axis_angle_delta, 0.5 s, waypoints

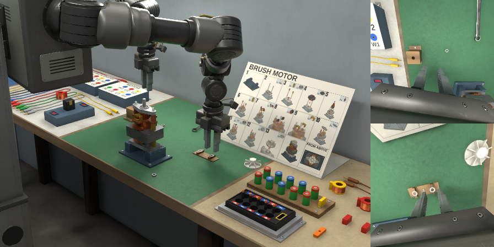R 543 -201 928, 0 0 -100, 15 -99 0, 27. L 540 180 1033, 0 1 -100, -7 -100 -1, 26. Base. Camera -483 -1360 1678, 57 72 -40, 79 -61 1

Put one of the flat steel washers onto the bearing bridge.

right position: 0.0 -0.1 -2.5; rotation: 0.74 0.44 -0.51 0.4
left position: 0.0 -0.1 0.0; rotation: 0.08 -0.23 -0.97 0.5
base: 0.1 0.0 0.0
